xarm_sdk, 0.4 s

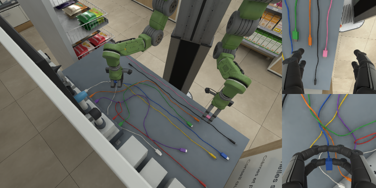R 399 -317 70, 0 0 -100, 95 30 0, 0, tips 19 -8 130, 18 4 130, -18 13 130, -18 -14 130. L 351 238 68, 0 0 -100, -96 26 0, 126, tips 18 74 147, 18 -74 147, -18 -74 147, -18 74 147. Base. Camera 835 13 821, -48 -20 -85, -39 92 1
right.set_servo_cartesian([399.2, -317.1, 70.1, -179.9, 0.2, 107.4])
right.set_gripper_position(0)
right.move_thumb(19.0, -7.8, 130.5)
right.move_index(18.4, 4.2, 130.4)
right.move_middle(-18.4, 13.4, 129.9)
right.move_ring(-18.4, -14.4, 130.1)
left.set_servo_cartesian([350.6, 237.7, 68.5, -180.0, -0.1, -105.3])
left.set_gripper_position(850)
left.move_thumb(18.4, 74.0, 146.6)
left.move_index(18.4, -74.0, 146.5)
left.move_middle(-18.4, -74.1, 146.5)
left.move_ring(-18.4, 74.1, 146.5)
base.move(0.0, 0.0, 0.0)

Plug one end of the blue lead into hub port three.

right.set_servo_cartesian([451.9, -293.5, 70.5, -180.8, 0.0, 124.2])
right.set_gripper_position(2)
right.move_thumb(18.8, 11.2, 115.3)
right.move_index(18.4, -23.7, 106.1)
right.move_middle(-18.4, -14.4, 109.4)
right.move_ring(-18.4, 14.6, 108.7)
left.set_servo_cartesian([350.6, 237.7, 68.4, -180.0, -0.2, -105.3])
left.move_index(18.4, -74.1, 146.5)
base.move(0.1, -0.1, 0.0)
